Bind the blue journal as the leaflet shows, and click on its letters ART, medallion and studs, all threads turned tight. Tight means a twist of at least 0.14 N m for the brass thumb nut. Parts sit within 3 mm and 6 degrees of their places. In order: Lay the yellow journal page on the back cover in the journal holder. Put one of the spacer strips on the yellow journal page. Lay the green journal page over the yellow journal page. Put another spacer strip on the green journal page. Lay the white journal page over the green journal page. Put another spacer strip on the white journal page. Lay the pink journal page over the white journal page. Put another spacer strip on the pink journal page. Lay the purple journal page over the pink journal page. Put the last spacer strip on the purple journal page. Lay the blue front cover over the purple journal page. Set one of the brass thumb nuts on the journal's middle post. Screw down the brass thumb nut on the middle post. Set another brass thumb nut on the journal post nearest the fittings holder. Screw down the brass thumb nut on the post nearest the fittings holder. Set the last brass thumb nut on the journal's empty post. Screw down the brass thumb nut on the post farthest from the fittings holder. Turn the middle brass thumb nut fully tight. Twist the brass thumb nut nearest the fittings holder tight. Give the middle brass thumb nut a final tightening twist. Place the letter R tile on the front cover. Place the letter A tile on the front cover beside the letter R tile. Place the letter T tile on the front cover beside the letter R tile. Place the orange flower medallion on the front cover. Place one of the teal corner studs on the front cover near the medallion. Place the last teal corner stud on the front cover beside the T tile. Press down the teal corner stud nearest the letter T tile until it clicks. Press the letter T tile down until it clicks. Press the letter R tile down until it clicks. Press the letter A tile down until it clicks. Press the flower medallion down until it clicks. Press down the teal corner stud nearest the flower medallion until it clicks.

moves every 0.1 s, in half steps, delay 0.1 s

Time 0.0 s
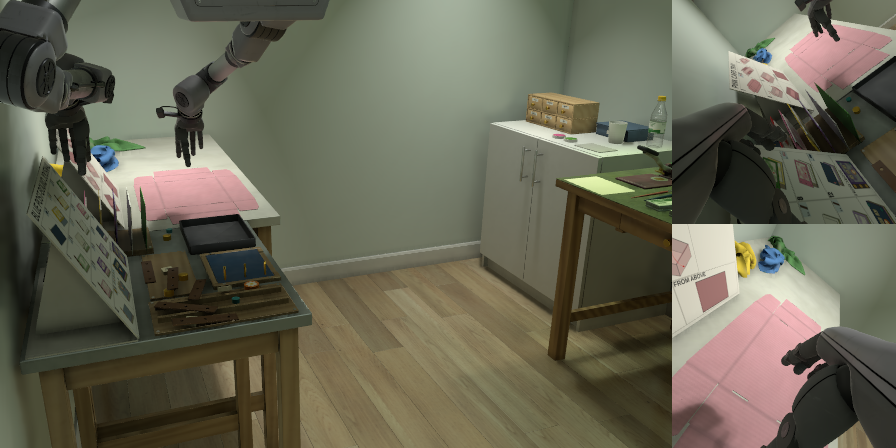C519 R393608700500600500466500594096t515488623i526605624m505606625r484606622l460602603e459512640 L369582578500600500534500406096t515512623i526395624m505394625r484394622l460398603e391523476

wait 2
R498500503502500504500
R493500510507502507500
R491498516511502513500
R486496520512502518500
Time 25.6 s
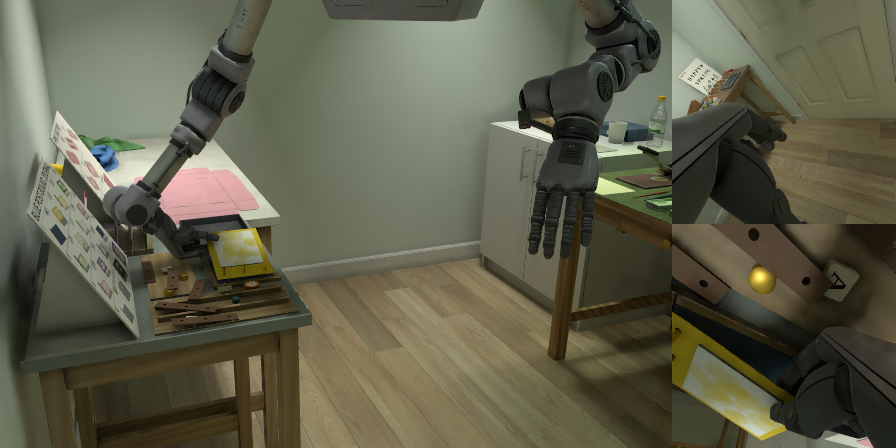C519 R429634604593507536482594527001t515540624i521556625m505556625r488543556l472540551e440547598 L578582474500600500543500590096t515512623i526395624m505394625r484394622l460398603e635523562

R498506499486492527500i500501500m500501500
R498504503479490527500t500499500
R499504502476490527500t500497500i500503500m500502500
R499506502476490527500t500494500i500505500m500505500r500499503l500499502
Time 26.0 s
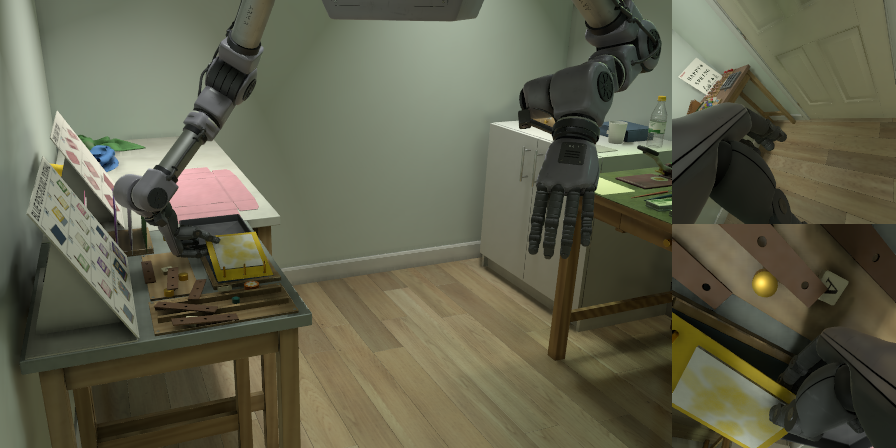C519 R429637604586531540461591513005t514538624i521557625m505557625r488543556l472540551e444540615 L578582474500600500543500590096t515512623i526395624m505394625r484394622l460398603e636523562

R499506504476492527500t501495500r500499505l500499504
R496506502474494526500i500502500r500499505l500499504
R496504502471496524500r500499505l500499505
R494506501469496522500r500499505l500499504
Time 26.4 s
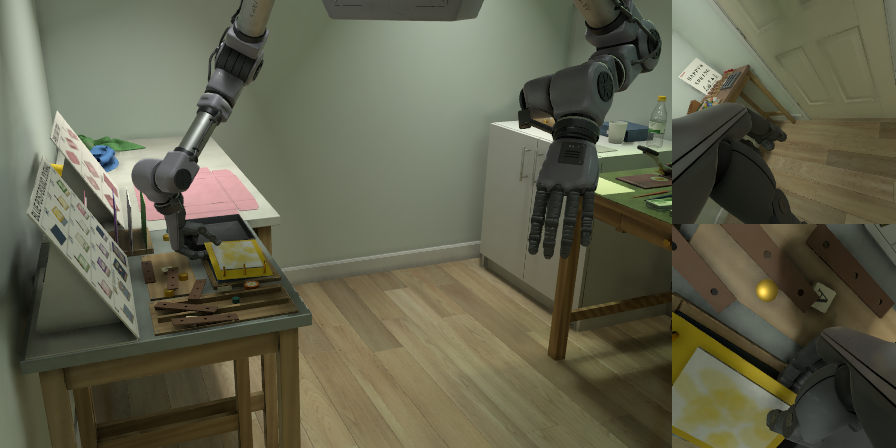C519 R428639604575557535443582490014t515533624i522561625m505562626r489541563l473539557e446532627 L578582474500600500543500590096t515512623i526395624m505394625r484394622l460398603e636523562

R492506504471498521500r500499504l500499503
R487506501474498519500m500499500l500499502
R481500499477498518500
R476484493485500514500
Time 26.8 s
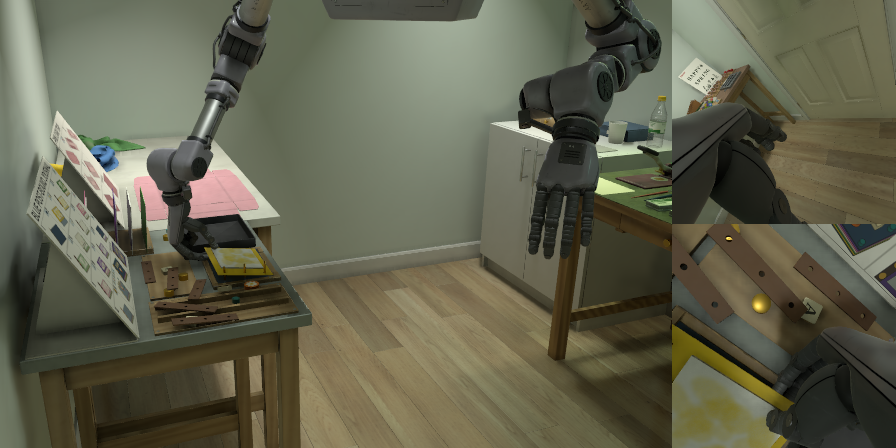C519 R425640603566570526434571476014t515533624i522561625m505562626r489540566l473538559e447525634 L578582474500600500543500590096t515512623i526395624m505394625r484394622l460398603e636523562

R474466489492502514500
R476450468494508525500
R484444454492516536500
R493464465493512527500
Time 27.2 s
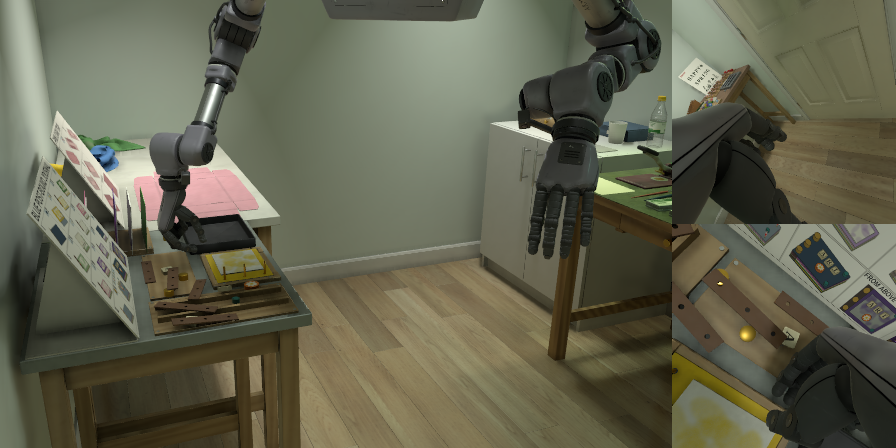C519 R419631597553583518421556477013t515533624i522561625m505561625r489540566l473538559e445515640 L578582474500600500543500590096t515512623i526395624m505394625r484394622l460398603e636523562

R499488487
R500500497499502502500
hold
hold
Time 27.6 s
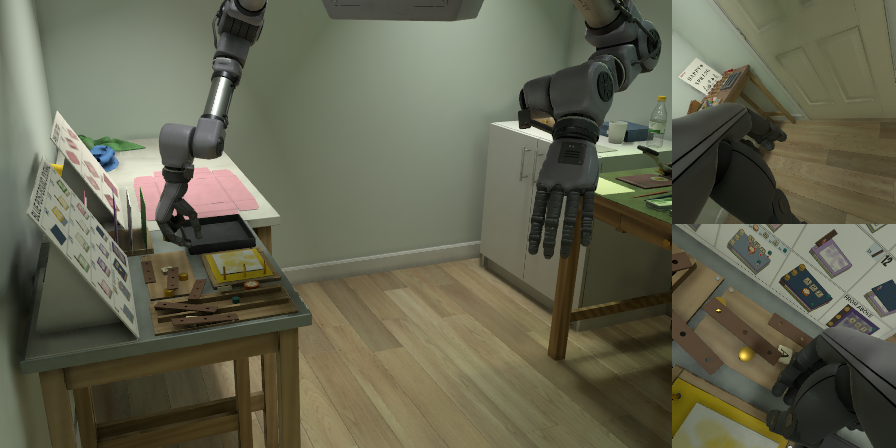C519 R419629595550585515418552478013t515533624i522561625m505561625r489540566l473538559e446515640 L578582474500600500543500590096t515512623i526395624m505394625r484394622l460398603e636523562

hold
Rt500495502i501506502m500497497
Rt500482503i502520503m500486485
Rt500467501i503534501m500480466
Rt500463497i503535497m500487458
Rt500473496m500496470
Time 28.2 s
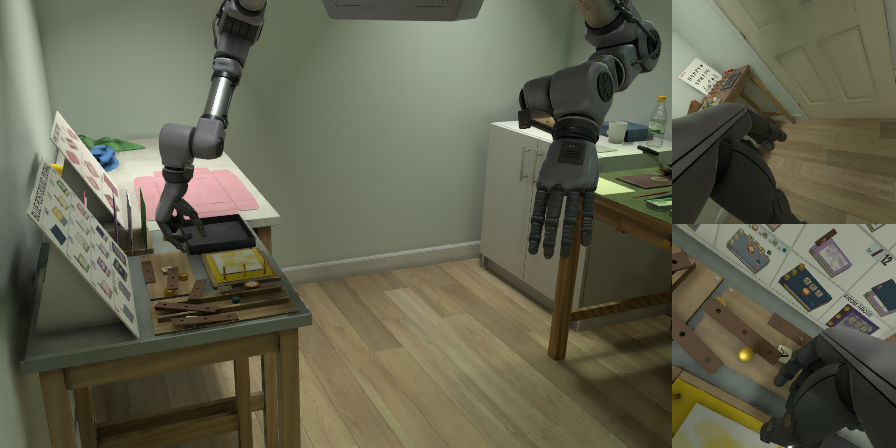C519 R419629595550585515418552478051t515502626i525595627m505541591r489540566l473538559e446515640 L578582474500600500543500590096t515512623i526395624m505394625r484394622l460398603e635523562

Rm500501486
Rm500501495
Rm500501496
hold
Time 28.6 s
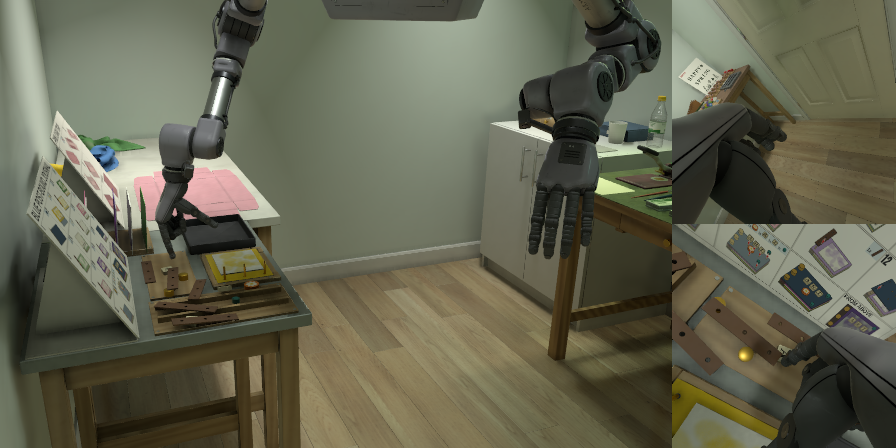C519 R419629595550585515418552478070t515488623i526604625m505543576r489540566l473538559e446515640 L578582474500600500543500590096t515512623i526395624m505394625r484394622l460398603e635523562

Rt500501500i499496501m500501499
R499502494499502504500t500504501i499492501
R498502489497504510500t500507501i499490501
R498504482497506515500t500510501i499490500
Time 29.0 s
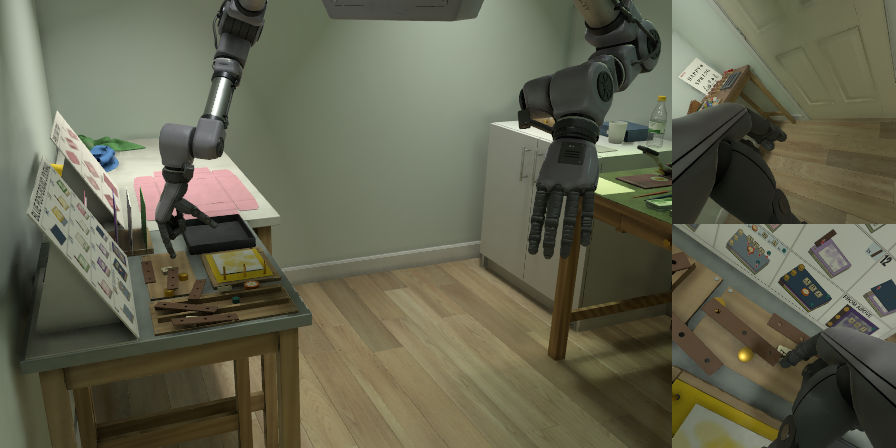C519 R419630594548587514416550479065t515491624i525598626m505544574r489540566l473538559e448516641 L578582474500600500543500590096t515512623i526395624m505394625r484394622l460398603e635523562

R496506478496506517500t500511500i499490495
R495508477496508517500t500511496i499490490
R493506478496508517500t500510491i499490487
R495506477496508519500t500510487i499491489
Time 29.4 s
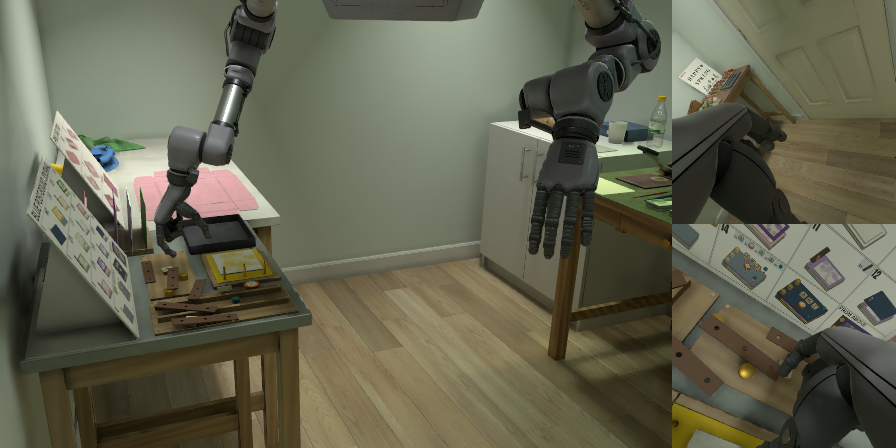C519 R417631590538592510410539482043t515506622i524583618m505544574r489540566l473538559e455521640 L578582474500600500543500590096t515512623i526395624m505394625r484394622l460398603e635523562

R495508477496508519500t500510488i499491494
R496508478494508518500t500510492i500496497
R495506477494508518500t500508497i500497499
R496506478496508517500t500503499i500497500
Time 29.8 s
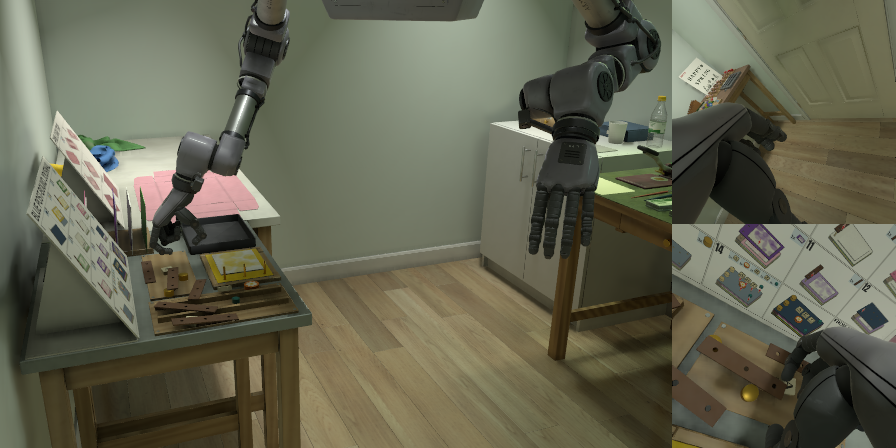C519 R415633584525597504404526486025t515518609i523573610m505544574r489540566l473538559e463527637 L578582474500600500543500590096t515512623i526395624m505394625r484394622l460398603e635523562

R495508477496508517500t500502500i500499500
R495508477496508519500t501503499i500497499m500500499
R495508477496508519500t500499500i500499500m500499500
R496508478494508518500t500499500i500499500m500499500
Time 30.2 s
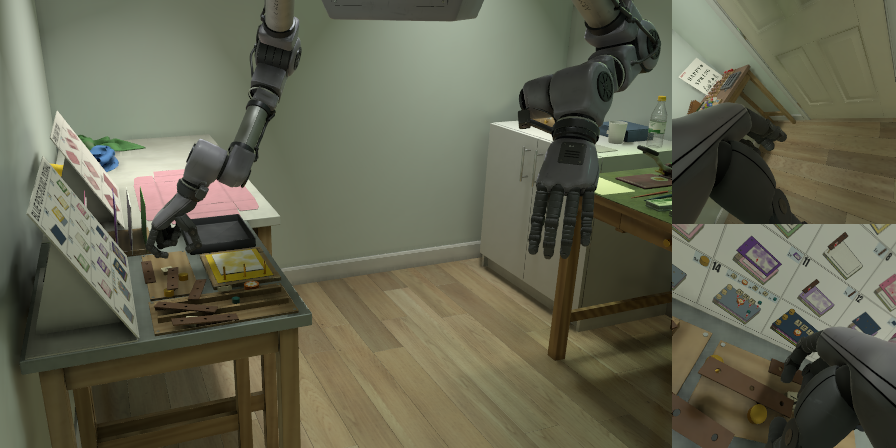C519 R414634579512599501401512492020t516522608i523571609m505544574r489540566l473537559e470533633 L578582474500600500543500590096t515512623i526395624m505394625r484394622l460398603e635523562

R493508478496506517500t500506499i499494498m500500498r500500498l500500499
R496510482497506515500t500501500i500499500m500501500r500500501l500500501
R498514486497504510500i500501501r500500501l500500501
R499516494t500498501
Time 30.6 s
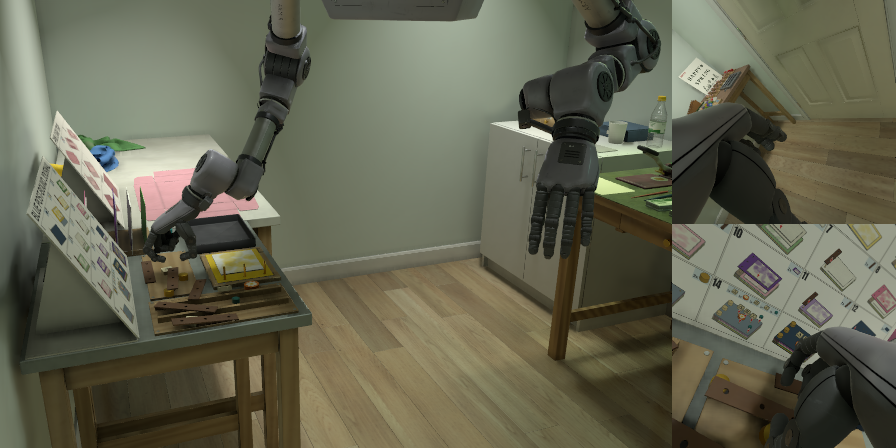C519 R412636575500600497400500496017t516524608i523568609m505544573r489540566l473537560e474538628 L578582474500600500543500590096t515512623i526395624m505394625r484394622l460398603e635523562

R500516497
R500512500l500500499
R500506500
R499502502
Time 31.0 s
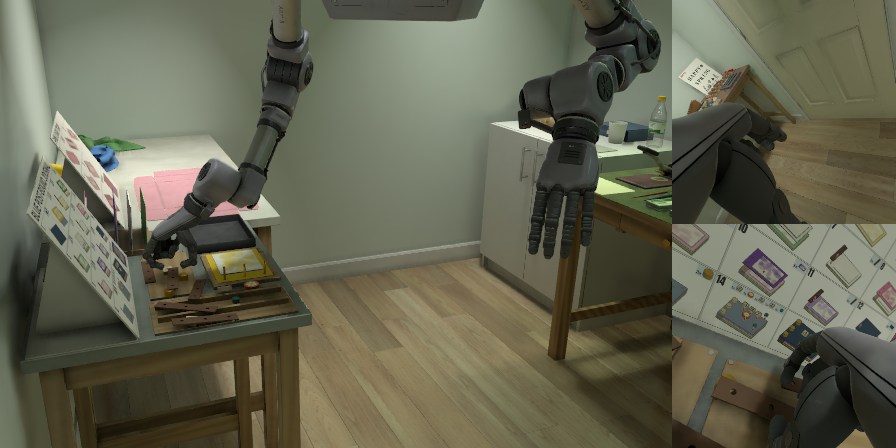C519 R412640574500600497400500497019t516523609i523570610m505544574r489540566l473538559e474539626 L578582474500600500543500590096t515512623i526395624m505394625r484394622l460398603e635523562

hold
hold
R500506500
R498512499500500497500
R497518500502500494500
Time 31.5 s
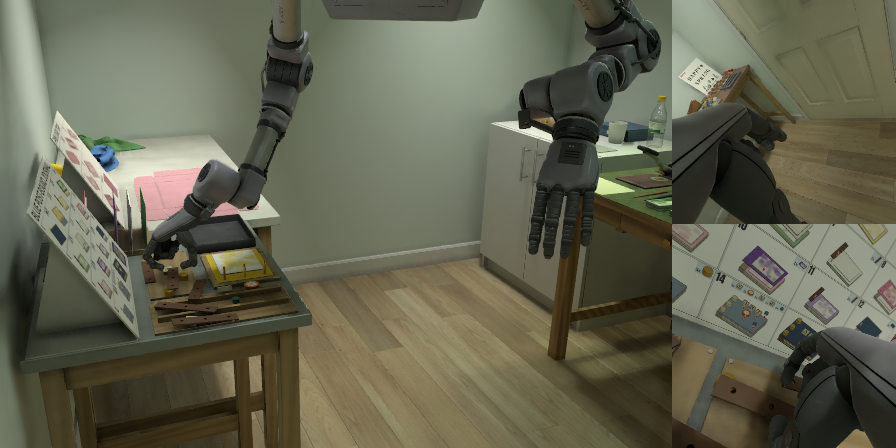C519 R412641574500600497400500497019t516523609i523570610m505544574r489540566l473537559e474540626 L578582474500600500543500590096t515512623i526395624m505394625r484394622l460398603e635523562

R496520502503500492500
R500516500
R500514500
R500510500
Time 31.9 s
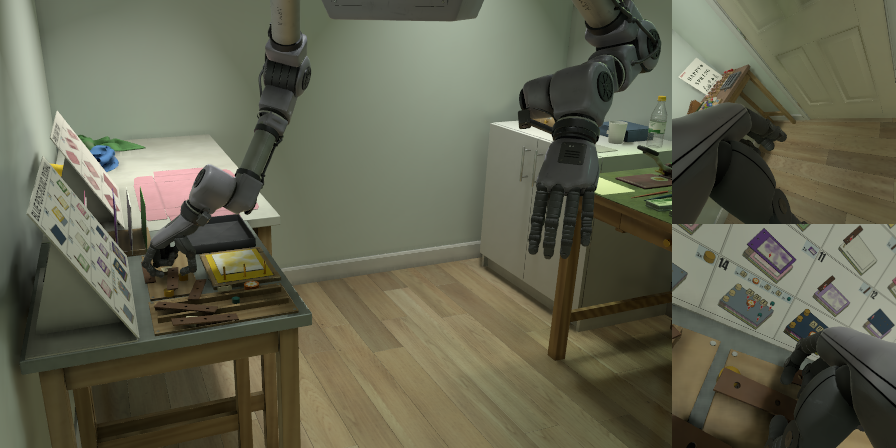C519 R412645574504600498400504497019t516523609i523570610m505544574r489540566l473537559e473542623 L578582474500600500543500590096t515512623i526395624m505394625r484394622l460398603e635523562

R500508500
hold
hold
hold
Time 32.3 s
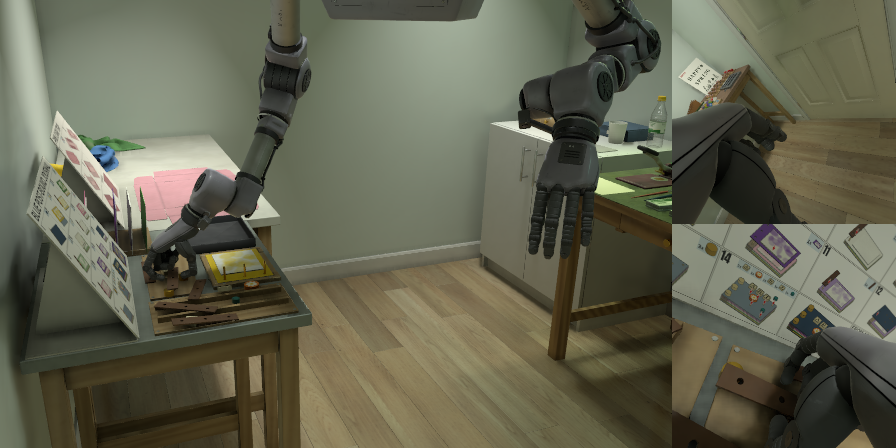C519 R412646574504600498400504497019t516523609i523570610m505544574r489540566l473537559e473542623 L578582474500600500543500590096t515512623i526395624m505394625r484394622l460398603e635523562

Rt500504500i500496500
Rt500505500i500495500
Ri500495500
Ri500495500
Ri500495500
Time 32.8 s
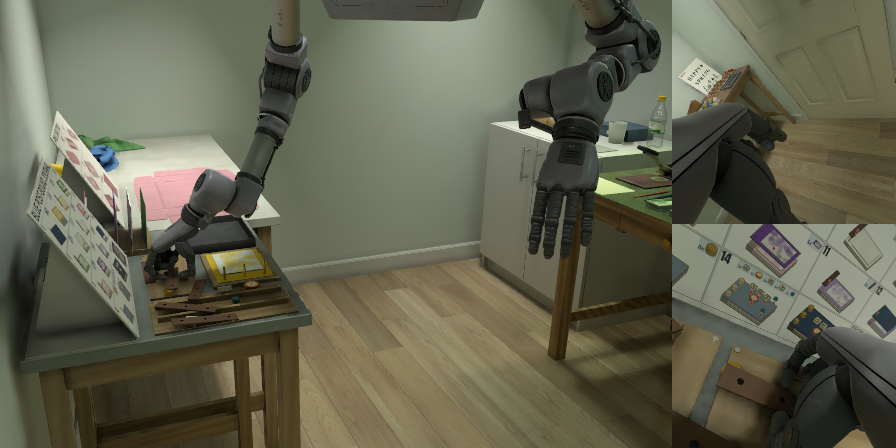C519 R412646574504600498400504497012t516527609i522565610m505544574r489540566l473537559e473542623 L578582474500600500543500590096t515512623i526395624m505394625r484394622l460398603e635523562

Rt500502500i500495500
Rt500503500i500500499
Rt500501499i500498499
Rt501503498i500496498m500499497r500500497l500500498
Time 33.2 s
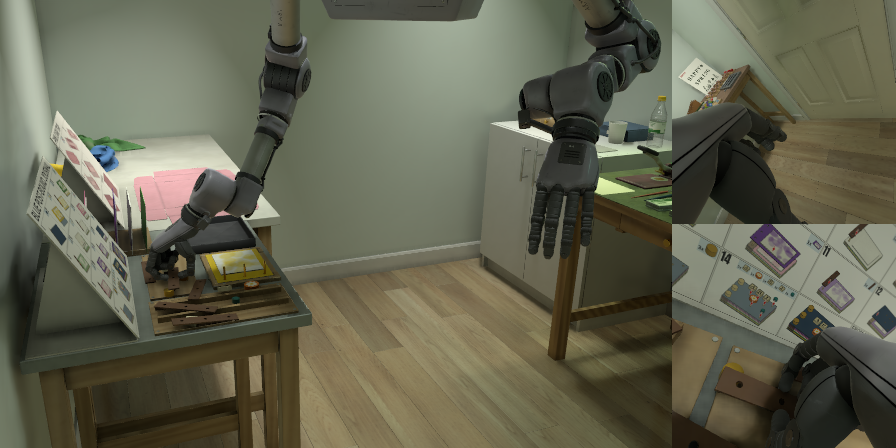C519 R412646574504600498400504497009t516529609i522562610m505544574r489540566l473537559e473542623 L578582474500600500543500590096t515512623i526395624m505394625r484394622l460398603e635523562

Rt500502498m500500497
Rt500504499i499495498m500500497r500500497l500500497
Ri499494498m500500497r500500497
Rt501505499m500500497l500500498
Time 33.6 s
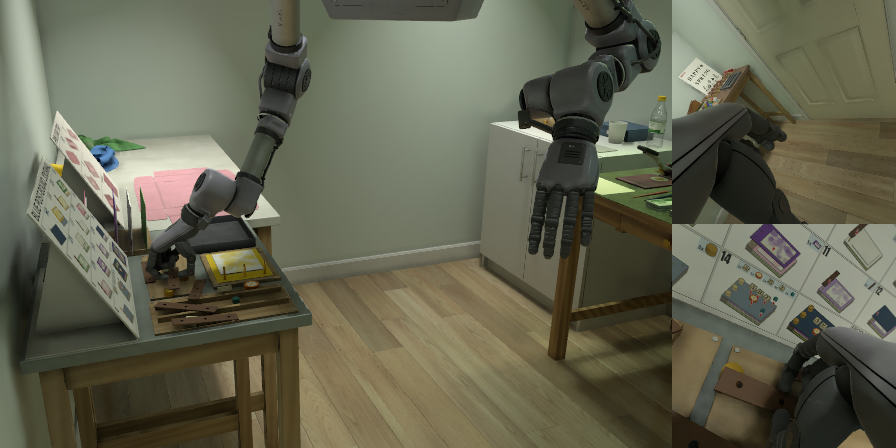C519 R412646574504600498400504497009t515528608i522561610m505544571r489540563l473538556e473542623 L578582474500600500543500590096t515512623i526395624m505394625r484394622l460398603e635523562

Rm500500497r500500497l500500498
hold
R500500500m500500497r500501497l500501498
R500496500
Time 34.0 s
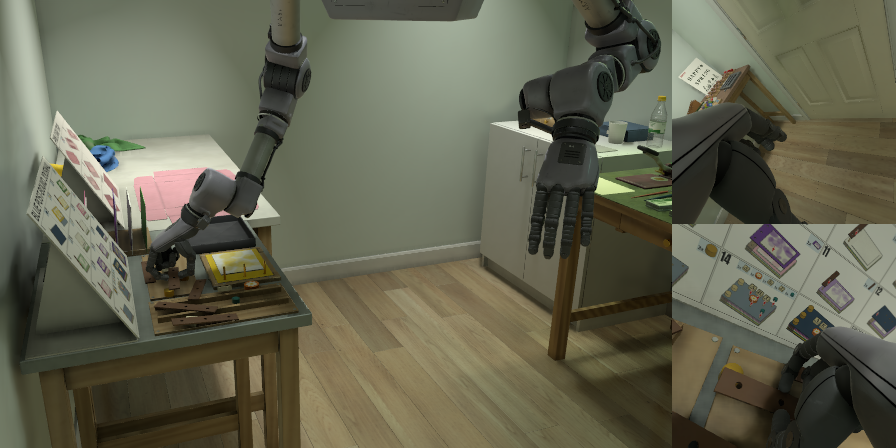C519 R412646574504600498400504497009t515528608i522560610m505544567r489541560l473538554e473542623 L578582474500600500543500590096t515512623i526395624m505394625r484394622l460398603e635523562

R500492500
R500488500t501506498m500501497r500501498l500501498
R500486500
R500486500
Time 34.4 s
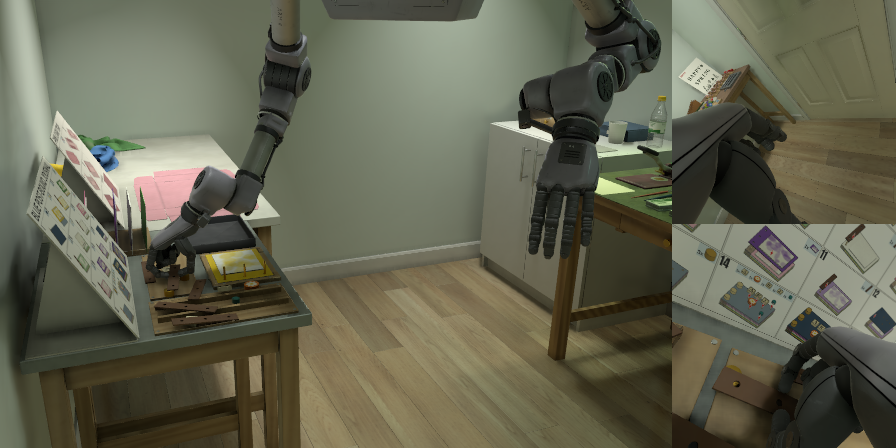C519 R412643574504600498400504497009t515528609i522560610m505545563r488542556l472539552e473541624 L578582474500600500543500590096t515512623i526395624m505394625r484394622l460398603e636523562

R512482504500514500500
R535476510500540500500
R556476515503558500500
R560482516503562500500
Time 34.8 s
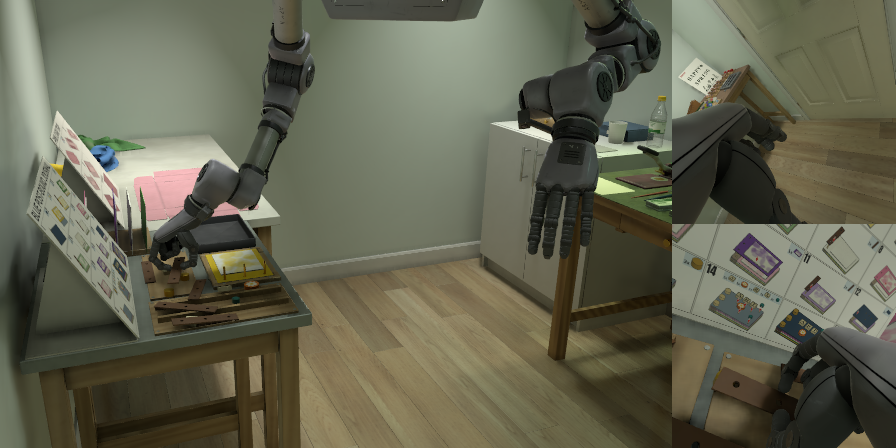C519 R419638576504600498403504522009t515528609i522560610m505545563r488542556l472539551e480540625 L578582474500600500543500590096t515512623i526395624m505394625r484394622l460398603e635523562

R557484513502562501500
R556486515503562502500
R557488513504562501500
R558490514503564500500
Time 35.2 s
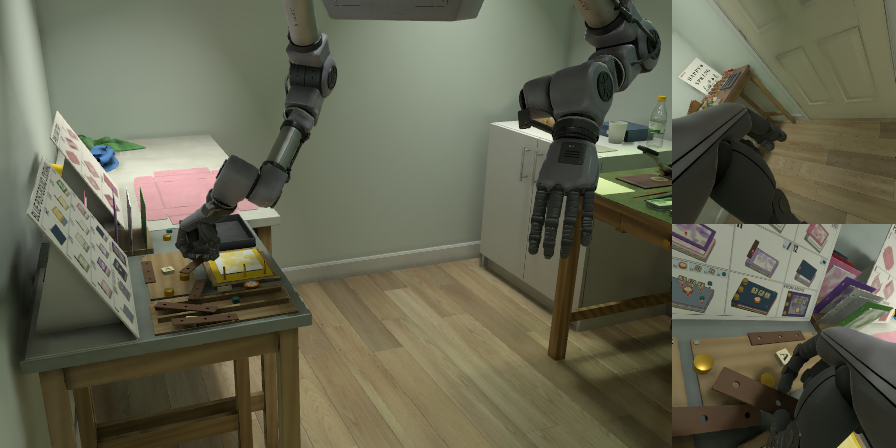C519 R429635579502600498420502559009t515528609i522560610m505545563r488542556l472539551e491543620 L578582474500600500543500590096t515512623i526395624m505394625r484394622l460398603e635523562

R557494516503564500500
R557498516503562500500
R557500513503562500500
R557504513503564500500
